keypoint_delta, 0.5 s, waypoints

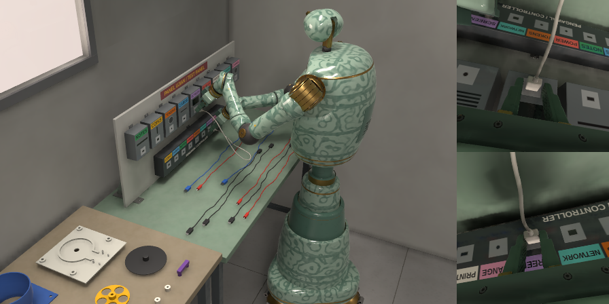R -74 1195 2246, -58 76 28, -44 0 -90, 22. L -131 1029 2131, -58 76 29, -45 0 -89, 31. Base. Camera 1290, 0 51 86, 100 0 0

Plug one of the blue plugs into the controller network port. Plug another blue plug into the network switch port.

R507493496504501508496501492 L507494497500499498499500498 B499500500
